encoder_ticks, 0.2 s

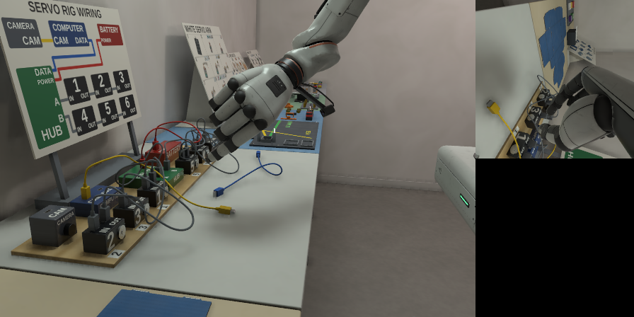R joints 17 17 130 -71 -60 -8, 614 25 140, 76 4 -65, -4 100 1, 3, tips 30 46 177, 30 88 179, 8 53 98, -14 52 85, -30 52 79. Torso joints 584. Base. Camera 402 775 344, 21 -94 -28, -98 -22 1
2245,2245,3530,1238,1369,1961,3,30,46,177,30,88,179,8,53,98,-14,52,85,-30,52,79,584,0,0,2048

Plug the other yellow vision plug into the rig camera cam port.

2280,2291,3594,1349,1308,1788,3,30,46,178,30,88,179,8,53,98,-14,51,86,-29,52,79,584,0,0,2048
